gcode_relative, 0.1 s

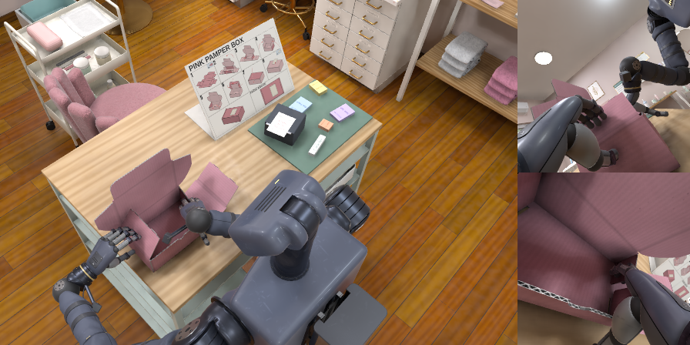R 471 -79 862, -10 -18 -98, 96 -27 -5, 96, tips 13 -33 109, 21 124 111, 7 127 111, -15 122 112, -28 118 91. L 524 118 929, -3 -89 -45, 2 45 -89, 51, tips 15 -14 125, 21 -82 125, 4 -77 124, -13 -80 122, -28 -82 109. Base. Camera -181 371 2233, 39 -44 -81, -72 -69 3

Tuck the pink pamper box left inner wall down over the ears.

T2 G91 G1 X0.2 Y-3.2 Z-1.9 A3.2 B-0.4 C0.0 S51.8
T2 M100 (middle) 0.2 -0.3 1.0
